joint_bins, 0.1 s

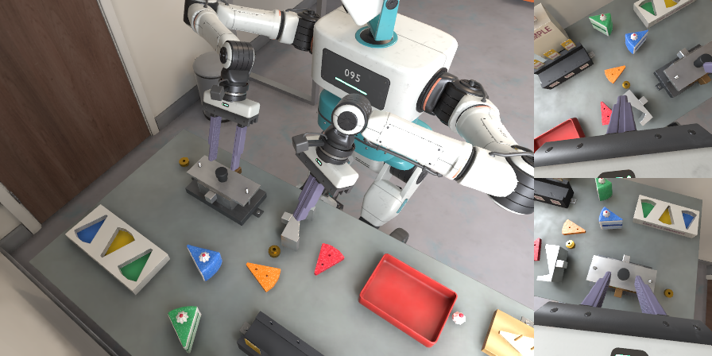R joints 111 39 -91 111 -91 82 57, 497 -114 128, 40 11 -91, 28 -96 0, 56. L joints 110 43 -87 112 -89 87 57, 486 138 139, 38 -9 -92, -23 -97 0, 0. Torso joints 212. Camera 833 434 832, -41 -47 -78, -72 70 -5

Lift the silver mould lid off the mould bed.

127 127 127 128 126 127 128 111 128 128 128 128 128 128 128 0 128
